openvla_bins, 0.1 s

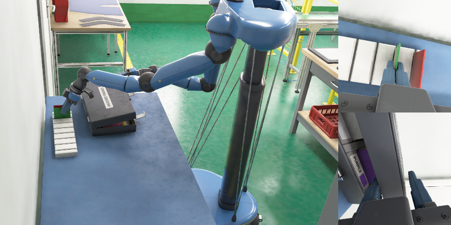R -299 -176 2265, -94 28 -20, -13 -82 -55, 52. L -530 -8 2004, -54 79 29, -28 -50 82, 6. Base. Camera 1102, 8 -86 -50

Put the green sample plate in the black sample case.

128 128 128 128 128 128 140 130 123 124 128 128 128 14 128 128 128
